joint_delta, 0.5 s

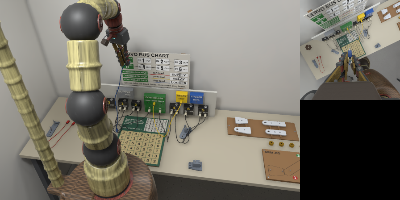R joints -13 -10 29 93 -6 60 35, 536 91 559, 16 -6 -99, -32 -95 0, 12. Torso joints 359. Base. Camera -543 -373 1264, 74 24 -63, 27 -96 -5

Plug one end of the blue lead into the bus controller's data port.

R516531548521497400495488 B500500500
